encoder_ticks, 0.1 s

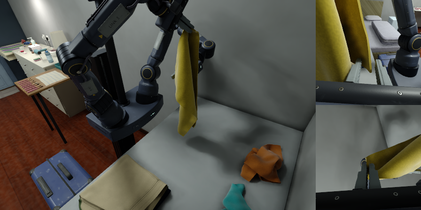R joints 0 25 62 53 -18 79 68, 452 28 1461, 27 74 -62, -21 -58 -79, 3. L joints 19 15 26 101 44 79 -107, 379 47 1239, -20 -92 -34, -98 22 1, 28. Torso joints 574. Base. Camera 798 -542 1600, -56 59 -58, 76 64 -8
2047,2336,2756,2657,1841,2946,2820,3,2265,2219,2349,3201,2550,2942,831,28,574,0,0,2048

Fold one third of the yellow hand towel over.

2047,2336,2757,2657,1842,2946,2820,5,2275,2178,2345,3246,2582,2896,824,28,575,0,0,2048
